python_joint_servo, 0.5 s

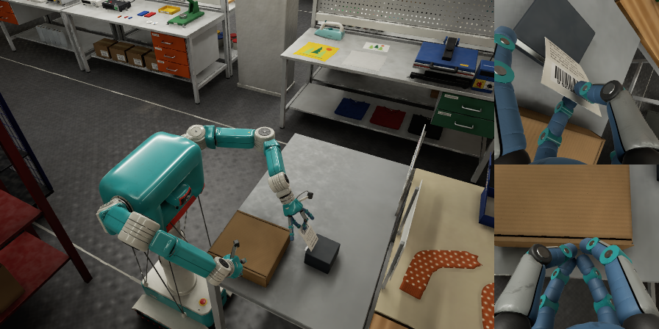R joints 125 47 -147 97 -155 -40 21, 486 -138 952, -2 67 -74, 72 -51 -47, 4, tips 0 -8 123, 14 0 127, 0 9 123, -10 0 123. L joints 84 44 -70 87 -119 60 59, 646 115 974, 62 -22 -75, 76 -6 65, 0, tips 0 6 122, 76 0 122, 0 -3 121, -83 0 119. Torso joints 396. Base. Camera 892 -790 2131, -36 66 -66, 89 46 -3
right.servo_j([2.183, 0.826, -2.563, 1.688, -2.706, -0.706, 0.370])
right.gripper.move(0.004)
right.move_thumb(0.000, -0.008, 0.123)
right.move_index(0.014, 0.000, 0.127)
right.move_middle(0.000, 0.009, 0.123)
right.move_ring(-0.010, 0.000, 0.123)
left.servo_j([1.462, 0.768, -1.224, 1.511, -2.077, 1.049, 1.032])
left.gripper.move(0.000)
left.move_thumb(0.000, 0.006, 0.122)
left.move_index(0.076, 0.000, 0.122)
left.move_middle(0.000, -0.003, 0.121)
left.move_ring(-0.083, 0.000, 0.119)
torso.move(0.396)
base.move(0.000, 0.000, 0.000)

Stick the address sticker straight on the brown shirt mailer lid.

right.move_index(0.009, 0.000, 0.124)
right.move_ring(-0.009, 0.000, 0.123)
left.servo_j([1.452, 0.784, -1.226, 1.838, -2.239, 1.218, 1.343])
left.move_thumb(0.000, -0.006, 0.114)
left.move_index(0.077, 0.000, 0.122)
left.move_middle(0.000, 0.009, 0.113)
left.move_ring(-0.085, 0.000, 0.117)
